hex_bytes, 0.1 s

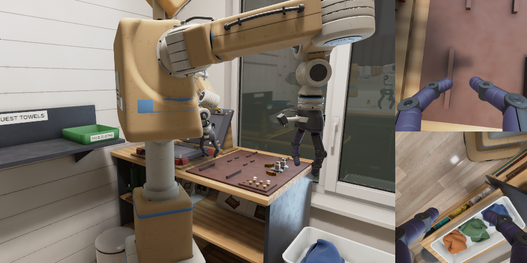R 281 218 651, 0 100 0, -17 0 99, 61, tips 0 -39 146, 0 38 147. L 65 362 1253, 20 93 32, 84 0 -54, 22, tips 0 19 146, 0 -19 146. Base. Camera 1310, 0 19 98, 100 0 0

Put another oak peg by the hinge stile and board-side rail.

80080080080080080084E8008008008008008007F294D8187957E8931D35800800800800800800800800800
